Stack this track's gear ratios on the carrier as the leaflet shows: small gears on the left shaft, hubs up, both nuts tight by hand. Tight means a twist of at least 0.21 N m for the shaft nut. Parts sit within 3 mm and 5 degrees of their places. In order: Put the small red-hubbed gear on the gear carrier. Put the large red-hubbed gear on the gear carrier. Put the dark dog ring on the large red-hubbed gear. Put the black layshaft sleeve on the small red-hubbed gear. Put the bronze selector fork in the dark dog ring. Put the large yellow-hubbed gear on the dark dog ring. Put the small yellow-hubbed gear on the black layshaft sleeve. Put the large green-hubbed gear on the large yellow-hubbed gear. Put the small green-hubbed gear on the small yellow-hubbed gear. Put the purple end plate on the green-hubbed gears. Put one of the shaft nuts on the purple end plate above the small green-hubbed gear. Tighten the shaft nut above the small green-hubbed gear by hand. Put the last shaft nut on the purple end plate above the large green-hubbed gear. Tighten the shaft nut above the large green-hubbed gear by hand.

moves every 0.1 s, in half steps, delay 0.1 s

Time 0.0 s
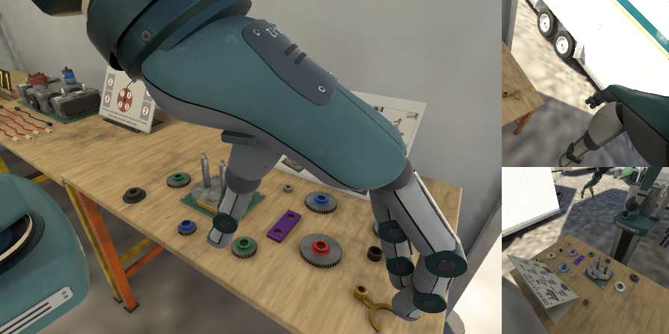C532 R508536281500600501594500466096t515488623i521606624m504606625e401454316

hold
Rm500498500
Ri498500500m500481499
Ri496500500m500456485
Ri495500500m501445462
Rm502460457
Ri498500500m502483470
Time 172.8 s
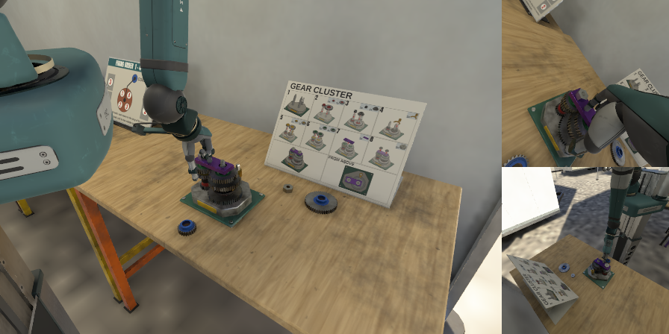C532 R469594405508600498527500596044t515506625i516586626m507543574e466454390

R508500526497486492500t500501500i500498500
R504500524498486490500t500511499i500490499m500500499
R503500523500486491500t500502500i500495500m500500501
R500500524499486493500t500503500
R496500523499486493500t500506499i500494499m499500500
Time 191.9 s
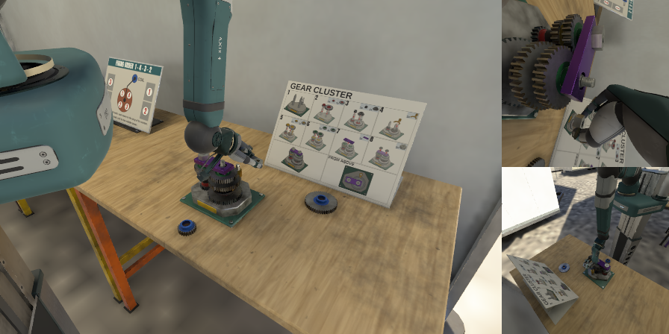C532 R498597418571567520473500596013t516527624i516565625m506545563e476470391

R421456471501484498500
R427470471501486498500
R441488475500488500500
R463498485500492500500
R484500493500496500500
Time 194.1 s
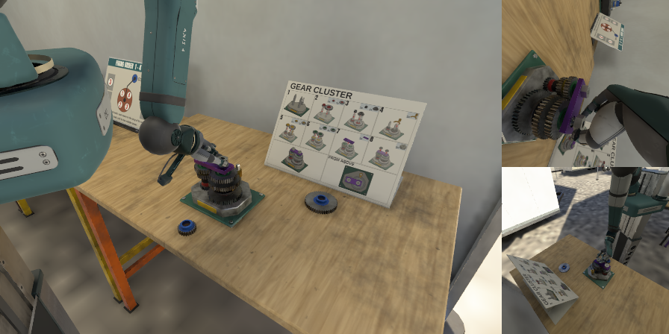C532 R479594410568567530460500592018t515524624i516568625m506545563e467471396

Rm500498507
Rm500499507
Rm500500506
Rm500501504
Rm500501503
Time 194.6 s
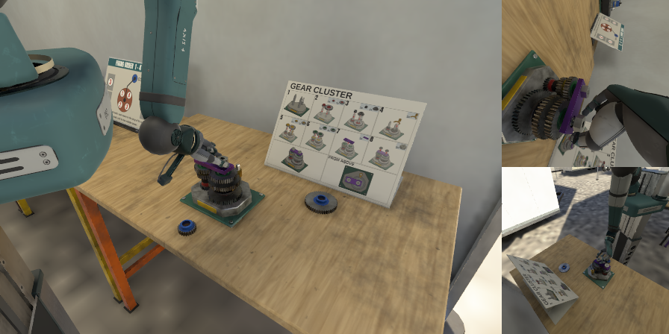C532 R479593410568567530460500592023t515520624i516573625m506543573e467471396

hold
R500500500499500502500t501493500i500507500
R500500500496504509500t501481500i500519500
R503498499493510516500t501474500i500526500
R503496499493514521500t500476499i500522499
R503498497492516523500t500484498i500514498
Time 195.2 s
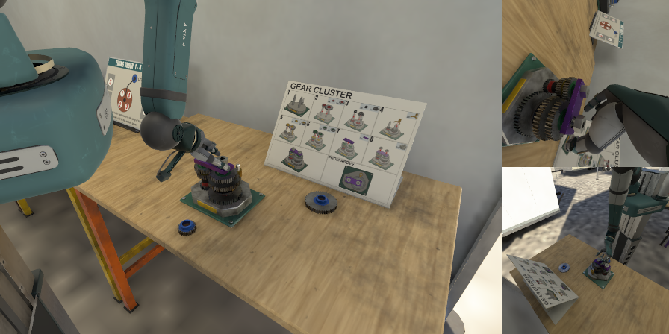C532 R479594410564573524465500594056t516499625i515596625m506544574e468466394

R502498496492518523500
R502496496494518523500
R502496495494520522500
R502498495494520522500
R502498496496520523500
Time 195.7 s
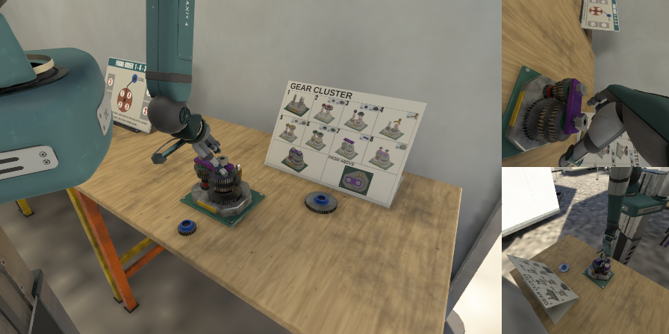C532 R479593408549586509482500598072t515488623i515605624m506544574e468459391

R500500496497522521500
R498500495499522522500
R498500495500522520500
R498500495500522520500
R498500495500522520500
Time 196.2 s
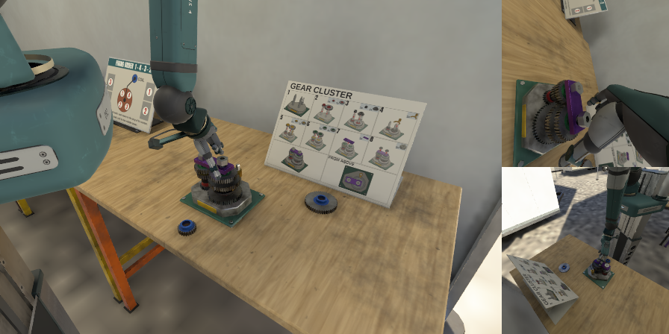C532 R478594407534594500500500600072t515488623i515605624m506544574e469456389

R498500495501524518500
R495500496502524519500
R495500496502524519500
R494502495503524517500
R493502497506524516500
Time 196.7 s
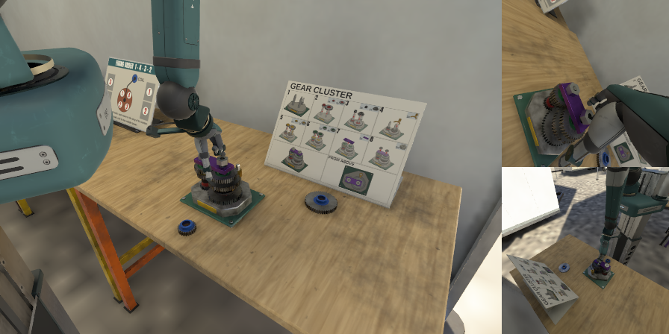C532 R476594405514599496525501597072t515488623i515605624m506544574e470454388

R492502498506522516500
R495500498504520515500
R495500498505518513500
hold
hold
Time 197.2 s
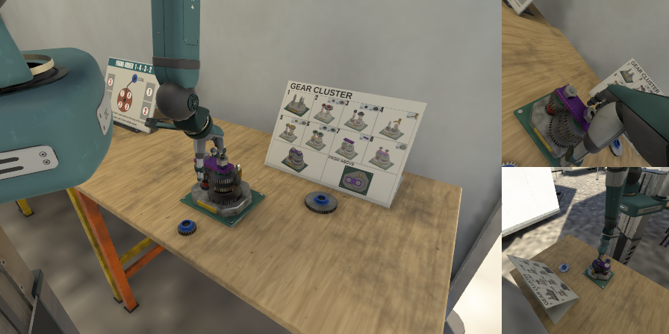C532 R474594405500600500542500591072t515488623i515605624m506544574e470454388

R500500500500500500500
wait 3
R501500498
R508500488500504500500
R513500477500508500500
R516502470500508500500
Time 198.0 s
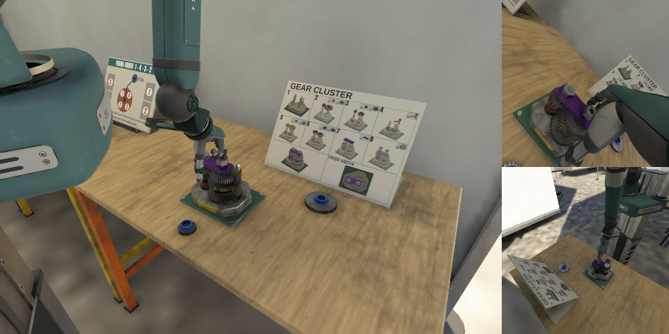C532 R475594403500600500545500589073t515488623i516606623m506544574e472454387

R515502467500508500500
R505500465500506500500
R495500463500504500500i499494502
R483502466500500500500i500492503
R471502476498496499500i502491503
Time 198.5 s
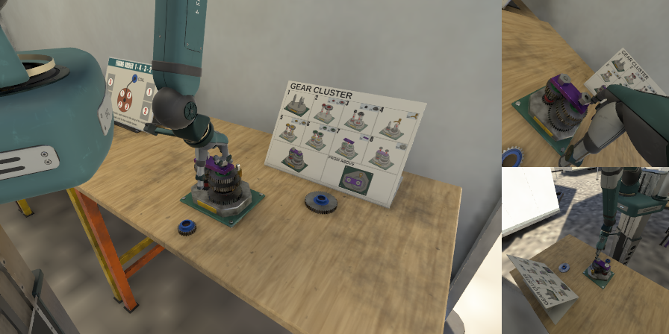C532 R477594395500600501550500587074t515487623i513610622m506544574e476456386

R468500492498492499500i503493503
R470500508500490500500i503496502
R477500522500490500500i503500500
R487500529500490500500i501503499
R499500530i500505498
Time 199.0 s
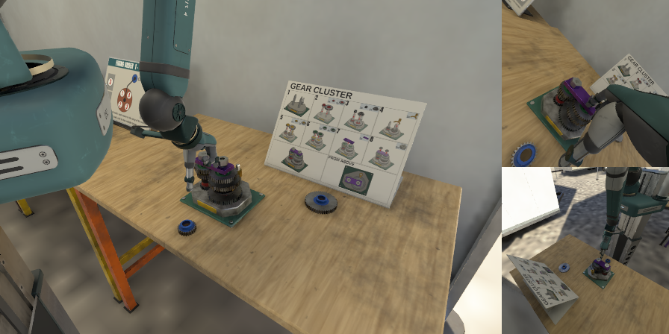C532 R470595396500600500542500591069t515487623i516598626m506544574e471457389

R512500532500500500500i499508498
R523500526500504500500i498509497
R531500514500508500500i497508497
R534498498500510500500
R531498481500510500500i496502498
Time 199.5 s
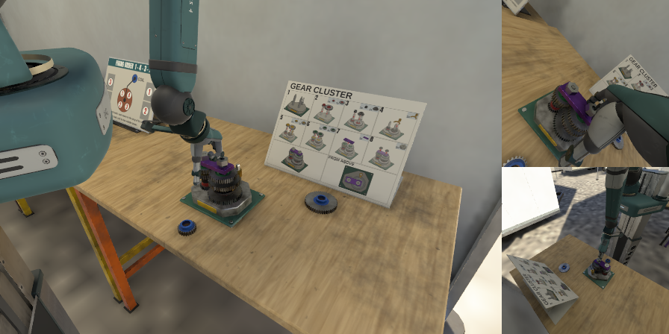C532 R475595402500600500545500589075t515487623i517610622m506544574e472455387

R519500469500510500500i496498500
R503500464i497495501
R492500465i498491503
R481502469500498500500i501488504
R471502482500494500500i503487505
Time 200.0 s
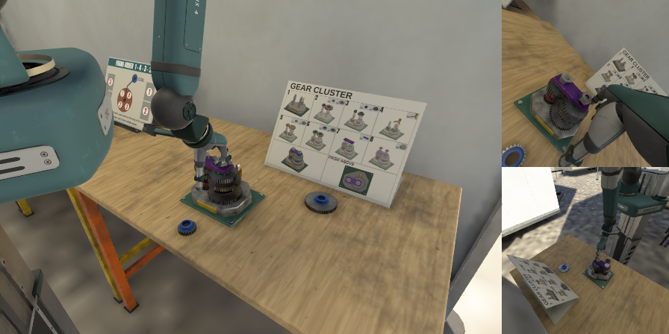C532 R475595394500600500549500587073t515487623i511607622m506544574e475457387

R469500497500492500500i504488504
R474500513500490500500i504492503
R482500525500490500500i502503500
R493500530i500509498
R504500530i500509498
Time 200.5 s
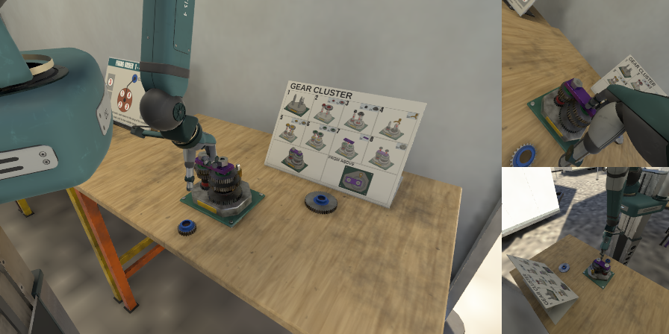C532 R470595397500600500542500591068t515487623i516596626m506544574e470457389

R520500529500502500500i499510497
R530500520500506500500i498511496
R535498505500508500500i497508496
R534498489500510500500i497508497
R526500472502512501500i496504498
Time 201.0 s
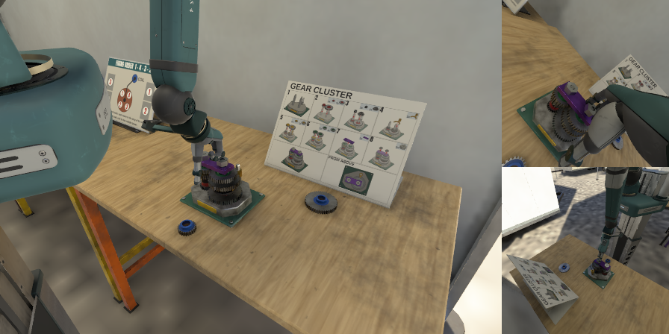C532 R475595402500600499545500589075t515487623i519610622m506544574e472455387

R515502463502510501500i495500499
R500502461i494495501
R486502463i496493503
R475502473497496501500i500493503
R470502489498492499500i502495502
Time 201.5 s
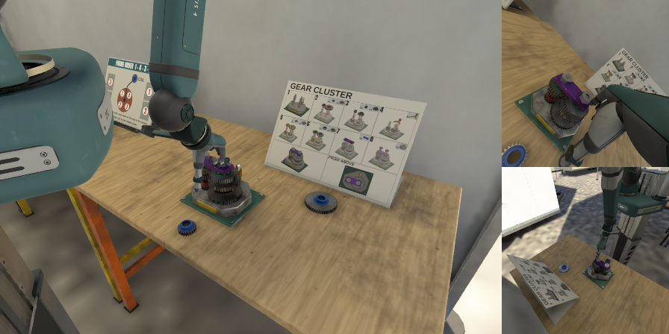C532 R474595394500600500548500588074t515487623i511608622m506544574e475457387

R472502505500490500500i503496502
R476500520500490500500i504499501
R486500531500492500500i505502500
R498500534i504504499
R512500532i503508498
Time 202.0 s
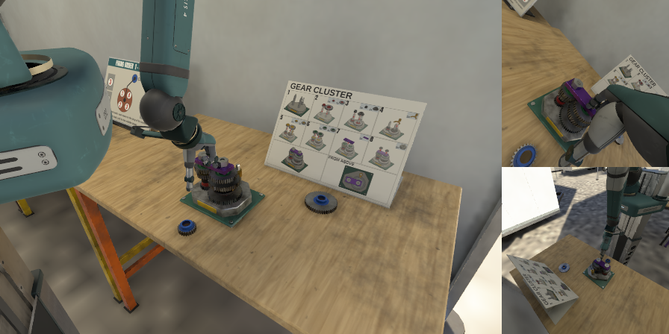C532 R470595398500600500542500591068t515487623i516597626m506544574e470457389

R522500528500502500500i502510497
R531500514500506500500i499510496
R534500498500510500500i499508497
R528498482500510500500i497504498
R520498472500510500500i498499500
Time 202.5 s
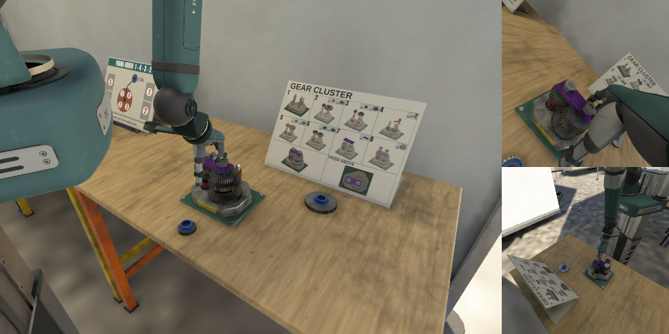C532 R476595400500600500546500589076t515487623i520613621m506544574e473456387

R505500465i497493502
R492500464500504500500i497489503
R479500469500500500500i497485505
R470502480500494500500i500484506
R469502497500490500500i502486505
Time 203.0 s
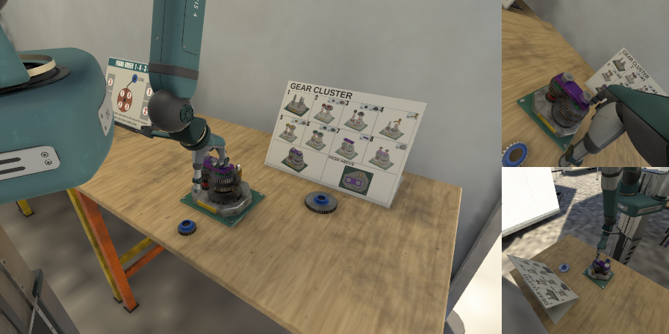C532 R474595393500600500548500588070t515487623i512601624m506544574e475458387

R473500512500490500500i503490503
R483500523500492500500i502504500
R493500530500494500500i501510498
R506500531i500512497
R517500534500500500500i501517495
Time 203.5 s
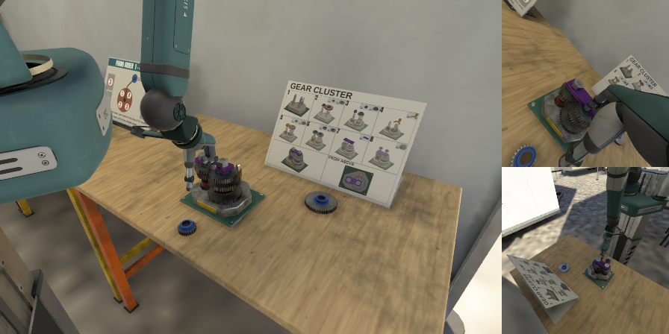C532 R470595398500600500542500591064t515487623i515588628m506544574e470457389

R527500528500504500500i501524493
R536502518502508501500i501531491
R539504507502510501500i499539488
R537504495503510499500i499545485
R530504487503508499500i498549482
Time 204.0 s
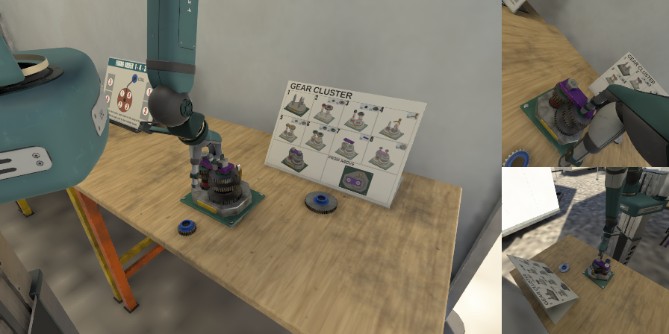C532 R474595397499600499547501589060t515487623i520581629m506544574e473456387

R522502481503508499500i496551478
R513500475i494549476
R510500474i493544476
R510500483501504498500i494528482
Ri497513490
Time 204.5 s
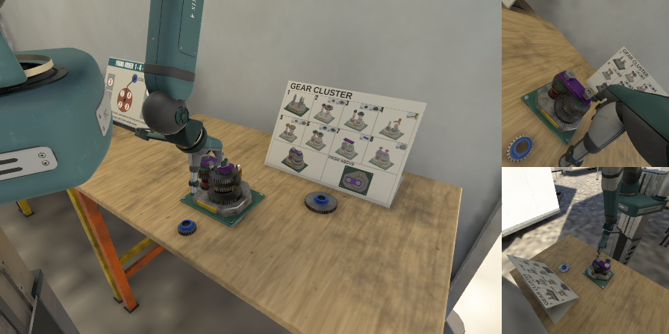C532 R475595391500600500550500587084t515487623i514628611m506544574e477458387

Ri500489507
Ri502480512
Ri503481510
Ri502490505
R501500498
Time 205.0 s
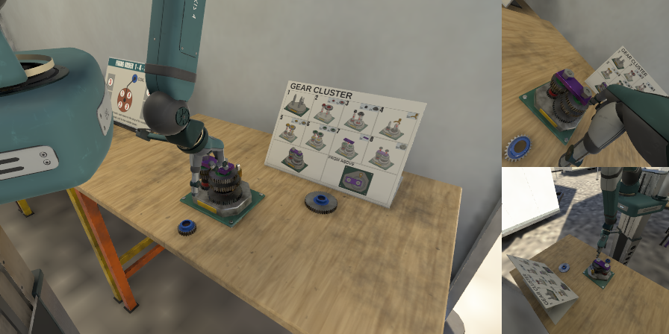C532 R475595391500600500550500587072t515487623i515605624m506544574e477458386

hold
R501500498
hold
hold
R480500506500494500500
R461500513500488500500
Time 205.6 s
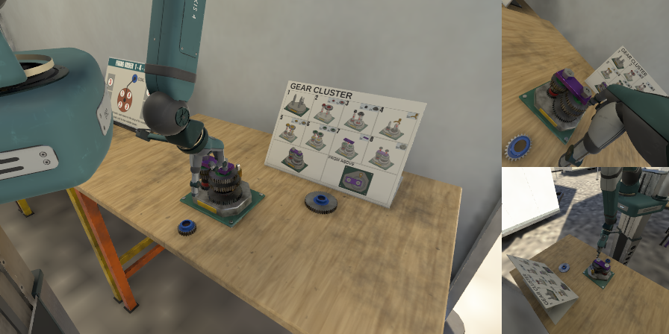C532 R475595390500600500550500587072t515487623i515606624m506544574e476458387

R462500525500486500500
R474500537500486500500
R493500543
R511498543
R526498534500504500500
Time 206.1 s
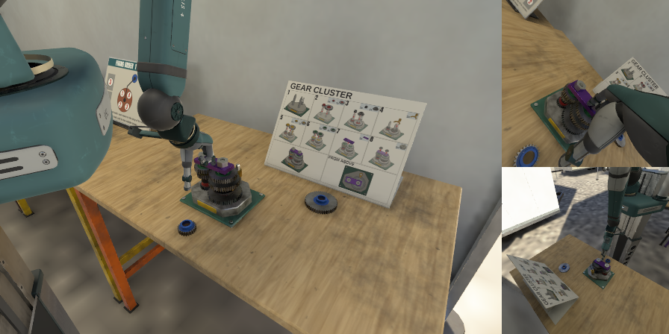C532 R469595399500600500540500592072t515487623i515606624m506544574e469456390

R536500518500508500500
R536500499500510500500
R532500484500512500500
R522500471500510500500
R509500460500508500500i498496501
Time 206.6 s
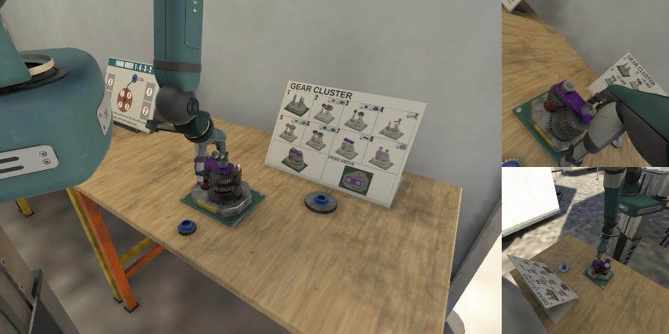C532 R477595401500600500547500588074t515487623i517609623m506544574e474455387

R494500455i498495502
R482500459i499493502
R469502471500496500500i501494502
R460502486500490500500
R462500507500486500500i501501500
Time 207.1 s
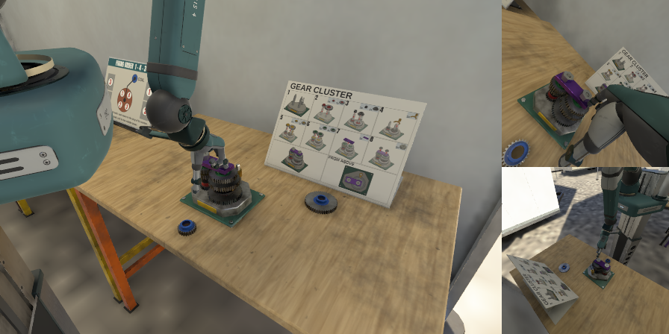C532 R473595392500600500548500588071t515487623i514603624m506544574e474458388

R470500526500486500500i501502500
R486500540500490500500
R504500544i500501500
R521500536500502500500
R533498524500506500500
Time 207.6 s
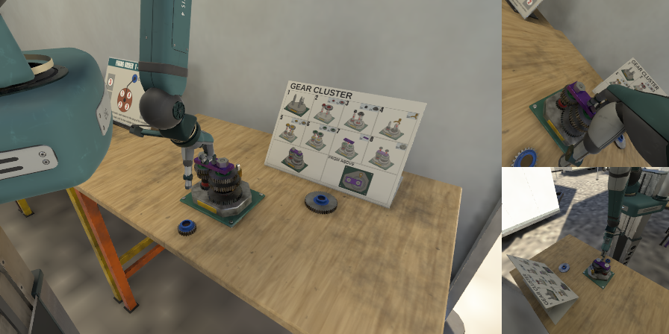C532 R469595400500600500540500591072t516487623i515605624m506544574e469456389

R536498508500510500500
R535500490500512500500
R525500474500510500500
R515500463500510500500
R502502457i498496501
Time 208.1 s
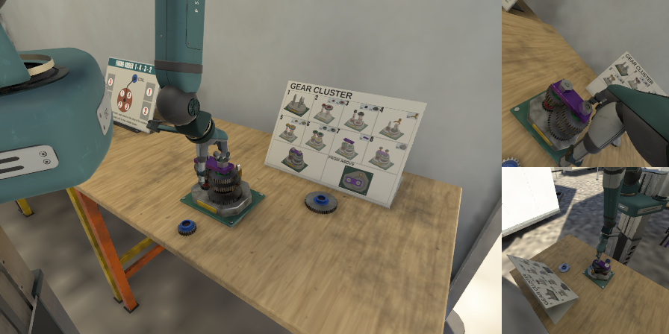C532 R477595400500600500548500588074t516487623i516609622m506544574e475456386

R487502457i499495502
R472502465500498500500i501495502
R463500479500492500500
R462500500498488499500i501501500
R466500517500486500500
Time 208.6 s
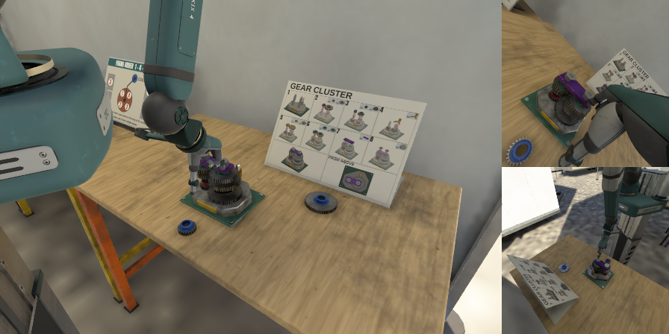C532 R472595392500600500546500589071t516487623i515604624m506544574e473458389

R480500535500488500500
R496500547i500501500
R516498542
R530498531500504500500
R535500514500510500500
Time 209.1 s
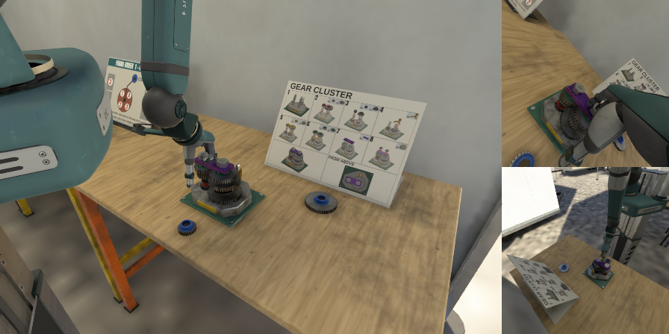C532 R471595401500600500541500591072t516487623i515605624m506544574e470455389

R536500494500512500500
R529500480500510500500
R519500469500510500500
R506500459500508500500i499496501
R493500457i499494502
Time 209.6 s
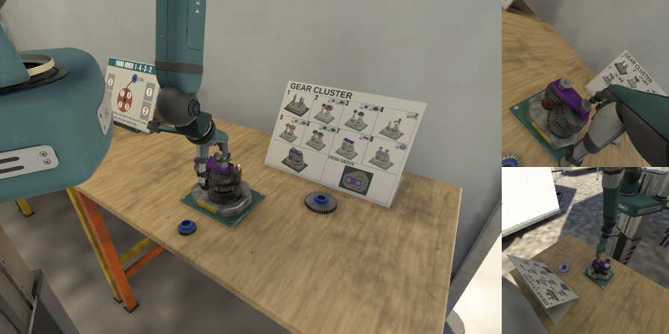C532 R478595399500600500549500587075t516487623i516610622m506544574e475456386

R478502461500498500500
R465502471500494500500i501494502
R460500491500490500500i501496502
R462500511500486500500i501501500
R475500530500488500500
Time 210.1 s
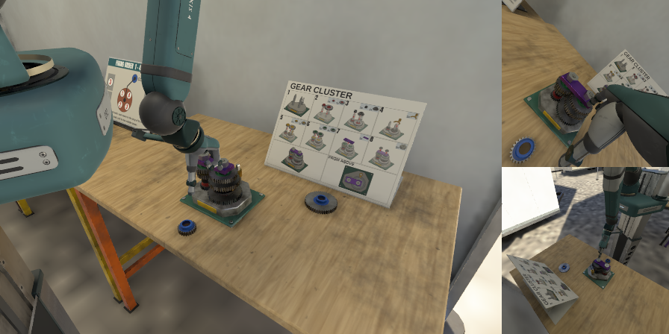C532 R470595392500600500545500589071t516487623i515603624m506544574e472458389

R489500543499490502500i500502499
R509500544499496502500
R525500536500502500500
R535498520500508500500
R536498503500510500500
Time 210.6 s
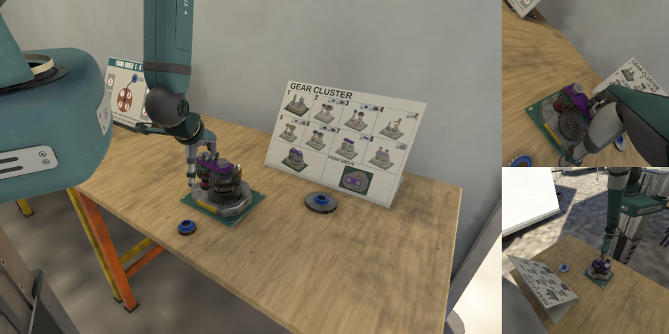C532 R471595402500600500541500591072t516487623i515605624m506544574e469456389

R531500486500510500500
R523500473500510500500
R510500463500508500500
R500500456500506500500i499496501
R488500455i500494502
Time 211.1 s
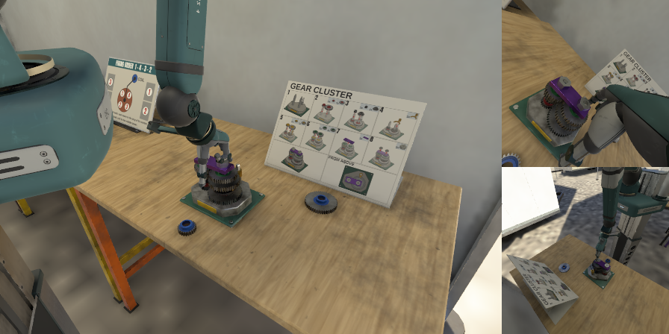C532 R478595397500600500549500587075t516487623i515611621m506544574e476456386

R483500459500502500500i501493502
R488500477i501499501
R497500492i500501500
Ri500502500
hold
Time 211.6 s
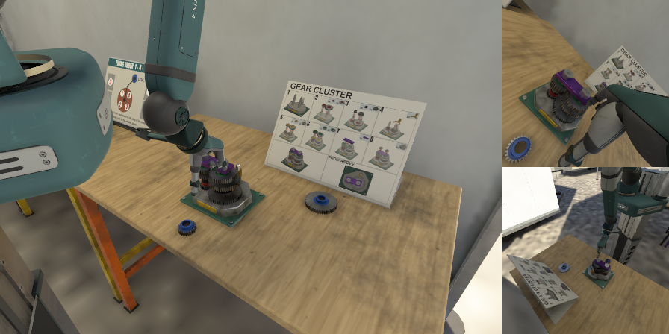C532 R475595391500600500550500586072t516487623i515605624m506544574e477458386

hold
R510498507499496497500t500511502i500494502
R519498515496494494500t500518502i500488502
R524498520496492494500i500489501
R523498522496492494500t500512500i500489500
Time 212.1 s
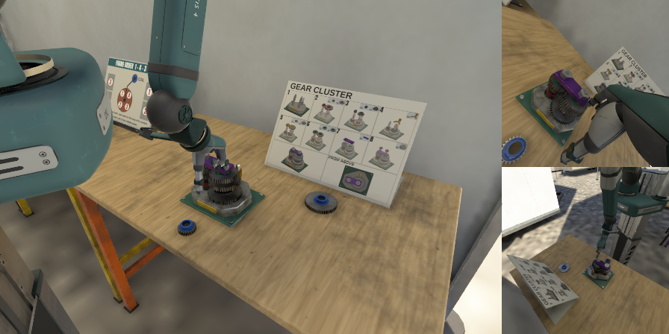C532 R477595392502600499548500588060t516497624i515599626m506544574e477457386

R520498524497490492500t500511500i500490500
R517498525497488492500t500513500i500488500
R513498526496490494500t500506500i500489500
R508500526498490495500t500503500i500490500
R504500524498488495500t500502500i500495500
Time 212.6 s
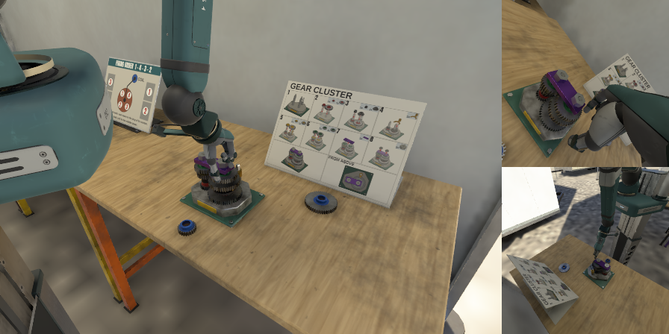C532 R483594399509599496539500592031t516515625i516579626m506544574e476454385

R502500521498488495500i500497500
R500500520498488495500t500499500
R499500522498488495500t500505499i500492499m500500499
R495500520498488495500t500512498i501487498m500500497
R492500518500488496500t500502500i500501500m500500501
